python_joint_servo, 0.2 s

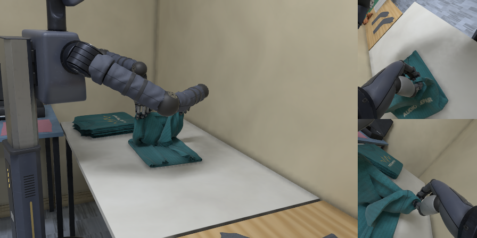R joints 56 34 -56 71 110 -56 -64, 622 -103 182, 10 37 -93, 23 90 38, 1, tips 16 43 122, 16 60 126, 4 58 125, -13 51 122, -27 53 109. L joints 81 16 -93 102 87 -68 -19, 404 -46 181, 8 29 -95, 24 92 30, 3, tips 17 -41 122, 23 -60 126, 4 -58 125, -12 -55 123, -27 -55 109. Torso joints 772. Base. Camera -418 -1366 603, 61 75 -27, 78 -62 5
right.servo_j([0.973, 0.601, -0.977, 1.231, 1.923, -0.982, -1.116])
right.gripper.move(0.001)
right.move_thumb(0.016, 0.043, 0.122)
right.move_index(0.016, 0.060, 0.126)
right.move_middle(0.004, 0.058, 0.125)
right.move_ring(-0.013, 0.051, 0.122)
right.move_little(-0.027, 0.053, 0.109)
left.servo_j([1.421, 0.280, -1.629, 1.778, 1.520, -1.183, -0.339])
left.gripper.move(0.003)
left.move_thumb(0.017, -0.041, 0.122)
left.move_index(0.023, -0.060, 0.126)
left.move_middle(0.004, -0.058, 0.125)
left.move_ring(-0.012, -0.055, 0.123)
left.move_little(-0.027, -0.055, 0.109)
torso.move(0.772)
base.move(0.000, 0.000, 0.000)

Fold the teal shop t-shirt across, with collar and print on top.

right.servo_j([0.922, 0.624, -0.943, 1.216, 1.957, -0.994, -1.190])
right.gripper.move(0.000)
right.move_thumb(0.020, 0.070, 0.108)
right.move_index(0.019, 0.038, 0.117)
right.move_middle(0.004, 0.048, 0.120)
right.move_ring(-0.013, 0.052, 0.122)
left.servo_j([1.398, 0.214, -1.653, 1.733, 1.483, -1.176, -0.311])
left.gripper.move(0.000)
left.move_thumb(0.019, -0.070, 0.107)
left.move_index(0.020, -0.040, 0.117)
left.move_middle(0.004, -0.050, 0.121)
left.move_ring(-0.012, -0.053, 0.122)
left.move_little(-0.027, -0.054, 0.109)
